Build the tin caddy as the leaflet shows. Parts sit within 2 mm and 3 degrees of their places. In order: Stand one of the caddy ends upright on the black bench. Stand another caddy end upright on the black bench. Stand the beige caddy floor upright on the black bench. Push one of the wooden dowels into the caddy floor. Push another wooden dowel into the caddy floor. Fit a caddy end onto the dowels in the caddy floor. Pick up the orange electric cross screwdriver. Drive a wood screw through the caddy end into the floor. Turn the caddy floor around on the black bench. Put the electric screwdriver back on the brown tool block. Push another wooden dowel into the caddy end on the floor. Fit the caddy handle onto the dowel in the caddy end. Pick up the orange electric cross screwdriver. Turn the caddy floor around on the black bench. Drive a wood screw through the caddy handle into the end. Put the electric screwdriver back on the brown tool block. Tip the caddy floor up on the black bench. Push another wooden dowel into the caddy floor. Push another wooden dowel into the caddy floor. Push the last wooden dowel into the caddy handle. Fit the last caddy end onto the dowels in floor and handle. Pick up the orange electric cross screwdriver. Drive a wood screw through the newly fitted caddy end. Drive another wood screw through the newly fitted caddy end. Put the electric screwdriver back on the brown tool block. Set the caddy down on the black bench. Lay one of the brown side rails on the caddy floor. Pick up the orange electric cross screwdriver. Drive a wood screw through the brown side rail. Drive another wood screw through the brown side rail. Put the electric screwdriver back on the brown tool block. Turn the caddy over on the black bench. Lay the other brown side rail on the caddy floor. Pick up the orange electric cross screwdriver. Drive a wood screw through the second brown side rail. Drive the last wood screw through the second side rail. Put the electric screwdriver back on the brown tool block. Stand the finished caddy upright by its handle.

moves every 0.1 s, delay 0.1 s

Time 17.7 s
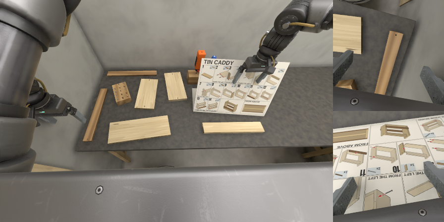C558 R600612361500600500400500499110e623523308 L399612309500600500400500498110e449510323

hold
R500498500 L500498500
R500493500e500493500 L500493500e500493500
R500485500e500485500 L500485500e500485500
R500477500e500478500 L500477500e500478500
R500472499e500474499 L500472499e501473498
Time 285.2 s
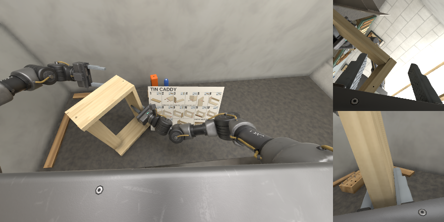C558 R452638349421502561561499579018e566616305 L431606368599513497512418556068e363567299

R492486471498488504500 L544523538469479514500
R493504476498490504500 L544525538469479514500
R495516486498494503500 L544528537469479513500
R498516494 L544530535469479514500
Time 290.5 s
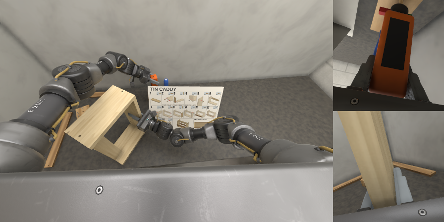C558 R449644340413495549549501587018e564620302 L485645400573566517476501597042e421575328

hold
hold
R500497500 L500491501
R500492500 L500481502
R500481500497499502500 L501465502
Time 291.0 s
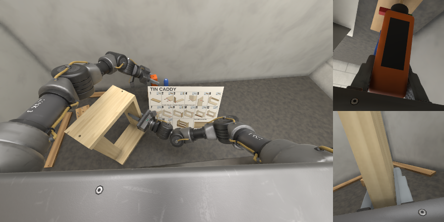C558 R449644339413495549549501587018e564620302 L485643399573566517475502597042e419573328

R500470500498497502500e508483518 L501455501
R502467500498492504500e511477522 L501449501502500500500
R503476500498488504500e513477521 L499449500
R504495503498488503500e509487512 L490450499501497499500e470474497
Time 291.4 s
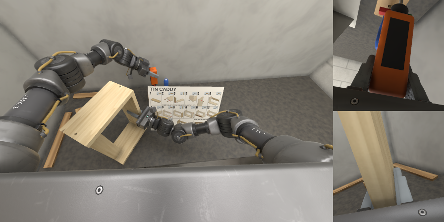C558 R449636340410495542542501591018e569612310 L485626400573566518475501597042e413564329

R503512503498492502500e501499501 L477454497500493499500e459478491
R502518501498497501500e497506495 L458465492501490499500e446487483
R499512499e496506494 L442477488501489499500e440496475
R498504498e498504496 L433489485501488499500e439502469
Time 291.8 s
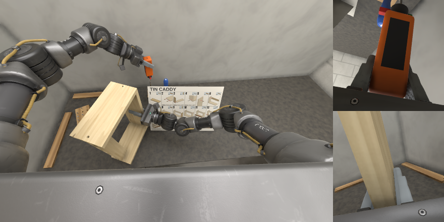C558 R450640340406494533533500595018e568612309 L473611399571566526465501594042e392557322

Re500502498 L432496485500488500500e444503466
L432500485500487500500e448504464
L433500486500487500500e453503462
L433500485501488500500e457500461
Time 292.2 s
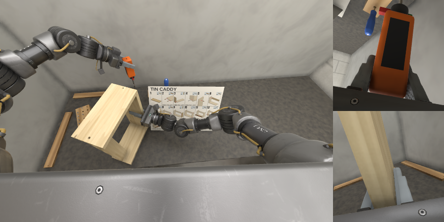C558 R450641340406494533533500594018e569612309 L446609394566565538449501586042e371559309

L431500485501488500500
L430500484500487500500
L430500485500487499500
L431500485501488500500
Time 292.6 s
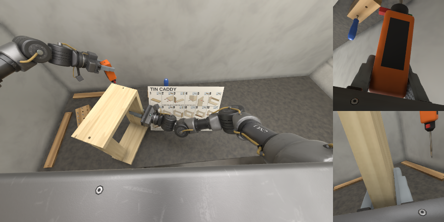C558 R450641341406494533533500594018e569612309 L418610389558565550435500576042e356559293

L432500485501488500500
L431500484500487500500
L430500484500487500500e482493465
L431500485501487500500e485494468
